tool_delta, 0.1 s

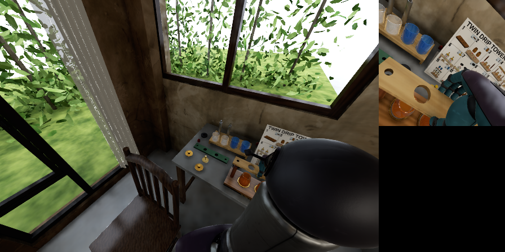R 361 577 365, -1 100 0, 56 0 83, 46, tips 14 17 124, 21 77 125, 4 78 125, -13 78 121, -28 73 109. Base. Camera 1529, 0 62 79, 100 0 0

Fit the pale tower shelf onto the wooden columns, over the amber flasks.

R500500501500500500485t503536489i500479496m500488497r500495499l500500500 B500500500
